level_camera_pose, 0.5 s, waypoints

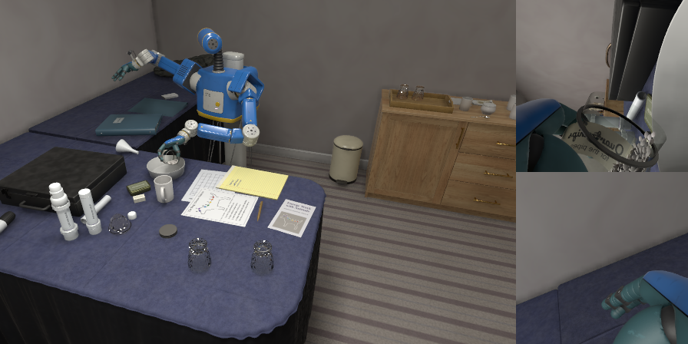R -846 614 2110, -55 59 -59, -62 18 76, 96, tips 15 -12 123, 21 106 124, 4 106 125. L -437 868 1557, 4 65 -76, 86 36 36, 61, tips 16 -9 124, 21 -84 125, 4 -87 125. Base. Camera 1821, 1 51 86, 100 -2 0
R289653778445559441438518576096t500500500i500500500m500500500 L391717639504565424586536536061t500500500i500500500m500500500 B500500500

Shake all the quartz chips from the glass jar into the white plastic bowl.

L388716641509556418593524526047t502465493i499522497m500513498
